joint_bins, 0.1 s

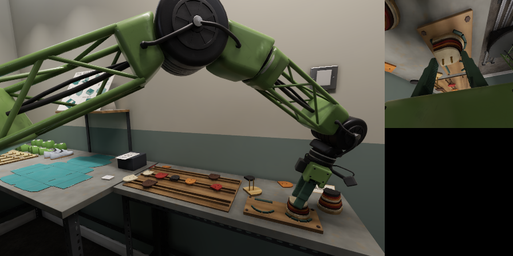R joints 18 60 62 14 74 38, 1005 -251 52, -16 30 -94, -88 -48 0, 52. Torso joints 592. Base. Camera 460 -479 357, 56 81 -14, 82 -57 -2

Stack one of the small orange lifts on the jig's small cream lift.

128 127 128 128 128 128 151 128 128 128 128
